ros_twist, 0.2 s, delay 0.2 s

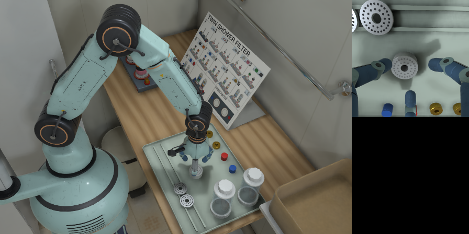R -162 -401 905, 1 0 -100, 92 -40 1, 60, tips 0 -38 146, 33 19 146, -33 19 146. Base. Camera -811 -107 1950, 63 -22 -75, -32 -95 1

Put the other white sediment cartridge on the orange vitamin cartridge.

twist: {linear: {x: 0.000, y: 0.000, z: 0.000}, angular: {x: 0.00, y: 0.00, z: 0.00}}
gripper: {position: 0.061}
thumb: {thumb_x: 0.000, thumb_y: 0.000, thumb_z: 0.000}
index: {index_x: 0.000, index_y: 0.000, index_z: 0.000}
middle: {middle_x: 0.000, middle_y: 0.000, middle_z: 0.000}
cmd_vel: {linear: {x: 0.000, y: 0.000}, angular: {z: 0.00}}
